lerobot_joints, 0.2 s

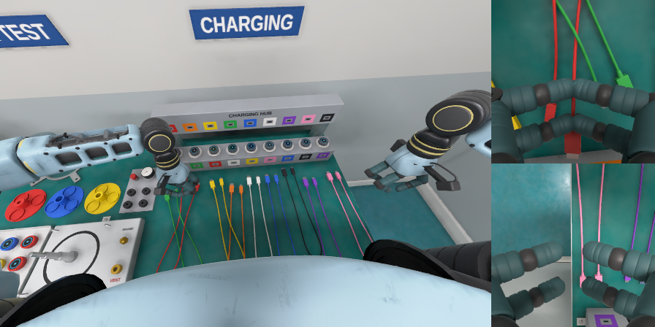R joints 89 106 -88 131 95 -101 -64, 269 -404 919, -20 0 -98, 0 100 0, 14, tips 19 -15 109, 19 15 109, -19 15 109, -19 -15 109. L joints 87 52 -103 118 93 -85 -32, 346 179 829, -25 4 -97, 14 99 0, 0, tips 19 5 108, 19 -5 108, -19 -6 109, -19 6 109. Torso joints 644. Base. Head -6 57. Camera 122 -8 1330, 53 -5 -84, -10 -100 0
{"right_j1.pos": 88.7, "right_j2.pos": 105.6, "right_j3.pos": -88.1, "right_j4.pos": 130.9, "right_j5.pos": 95.5, "right_j6.pos": -100.5, "right_j7.pos": -64.4, "right_grip.pos": 13, "right_thumb_x.pos": 18.6, "right_thumb_y.pos": -15.2, "right_thumb_z.pos": 109.1, "right_index_x.pos": 18.6, "right_index_y.pos": 15.0, "right_index_z.pos": 109.2, "right_middle_x.pos": -18.6, "right_middle_y.pos": 15.1, "right_middle_z.pos": 109.2, "right_ring_x.pos": -18.6, "right_ring_y.pos": -15.0, "right_ring_z.pos": 109.2, "left_j1.pos": 86.8, "left_j2.pos": 51.8, "left_j3.pos": -103.2, "left_j4.pos": 118.2, "left_j5.pos": 93.0, "left_j6.pos": -84.7, "left_j7.pos": -32.4, "left_grip.pos": 0, "left_thumb_x.pos": 18.6, "left_thumb_y.pos": 4.8, "left_thumb_z.pos": 107.9, "left_index_x.pos": 18.6, "left_index_y.pos": -5.2, "left_index_z.pos": 108.2, "left_middle_x.pos": -18.6, "left_middle_y.pos": -5.7, "left_middle_z.pos": 108.9, "left_ring_x.pos": -18.6, "left_ring_y.pos": 5.6, "left_ring_z.pos": 109.1, "t1.pos": 644.1, "forward.pos": 0.0, "left.pos": 0.0, "turn_left.pos": 0.0, "pan.pos": -5.7, "tilt.pos": 57.4}

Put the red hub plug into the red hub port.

{"right_j1.pos": 88.7, "right_j2.pos": 105.6, "right_j3.pos": -88.1, "right_j4.pos": 130.9, "right_j5.pos": 95.5, "right_j6.pos": -100.5, "right_j7.pos": -64.4, "right_grip.pos": 13, "right_thumb_x.pos": 18.6, "right_thumb_y.pos": -15.3, "right_thumb_z.pos": 109.1, "right_index_x.pos": 18.6, "right_index_y.pos": 14.9, "right_index_z.pos": 109.4, "right_middle_x.pos": -18.6, "right_middle_y.pos": 14.9, "right_middle_z.pos": 109.4, "right_ring_x.pos": -18.6, "right_ring_y.pos": -14.9, "right_ring_z.pos": 109.4, "left_j1.pos": 87.3, "left_j2.pos": 52.0, "left_j3.pos": -102.8, "left_j4.pos": 118.1, "left_j5.pos": 93.6, "left_j6.pos": -85.2, "left_j7.pos": -32.7, "left_grip.pos": 0, "left_thumb_x.pos": 18.6, "left_thumb_y.pos": -4.2, "left_thumb_z.pos": 101.0, "left_index_x.pos": 18.6, "left_index_y.pos": 8.8, "left_index_z.pos": 96.2, "left_middle_x.pos": -18.6, "left_middle_y.pos": 9.3, "left_middle_z.pos": 95.9, "left_ring_x.pos": -18.6, "left_ring_y.pos": -9.4, "left_ring_z.pos": 96.1, "t1.pos": 644.1, "forward.pos": 0.0, "left.pos": 0.0, "turn_left.pos": 0.0, "pan.pos": -5.6, "tilt.pos": 57.4}
